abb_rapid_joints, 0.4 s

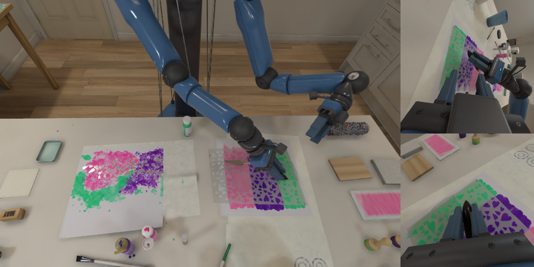R joints -39 47 49 20 -50 153, 635 318 53, 38 66 -65, 86 -50 0, 19. L joints 47 26 97 61 -109 -1, 538 437 132, 59 -59 -56, 2 -68 73, 40. Torso joints 511. Camera 918 9 687, -58 6 -81, 5 100 4
T_ROB_R: MoveAbsJ [-39.4,46.7,49.2,20.4,-49.9,153.0], vmax, fine, tool0;
T_ROB_R: g_MoveTo 19.1;
T_ROB_L: MoveAbsJ [47.1,26.2,96.7,61.3,-109.1,-0.6], vmax, fine, tool0;
T_ROB_L: g_MoveTo 39.6;
Set_torso [510.8];

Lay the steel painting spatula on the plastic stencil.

T_ROB_R: MoveAbsJ [-39.9,48.1,41.0,22.2,-43.5,150.3], vmax, fine, tool0;
T_ROB_R: g_MoveTo 15.5;
